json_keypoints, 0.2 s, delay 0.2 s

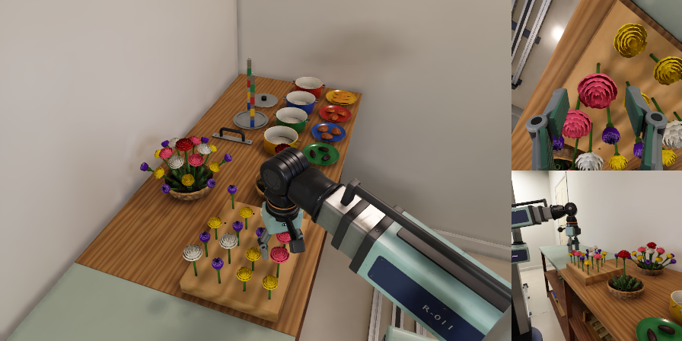R 267 457 104, 0 -1 -100, -59 81 -1, 60. Camera -258 335 773, 73 25 -64, 33 -94 1
{"arm": {"points": [266.5, 457.8, 224.0, 290.6, 424.4, 104.4, 243.5, 489.5, 103.7]}}

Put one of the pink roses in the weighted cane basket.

{"arm": {"points": [265.1, 456.2, 206.0, 288.5, 423.7, 86.0, 241.4, 488.7, 86.1]}}
